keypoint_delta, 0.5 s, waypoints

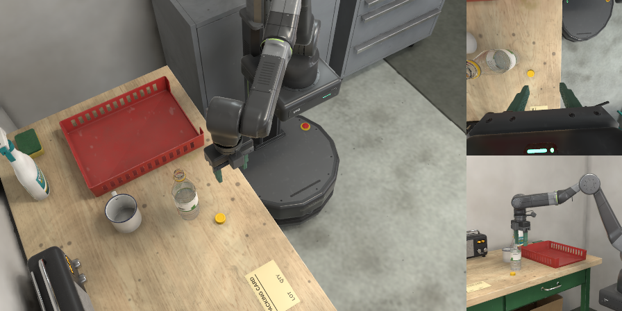R -52 989 611, 1 100 1, 85 -1 52, 62. Camera 2083, -4 83 55, 100 5 0

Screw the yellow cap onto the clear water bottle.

R456592460499499497498500499
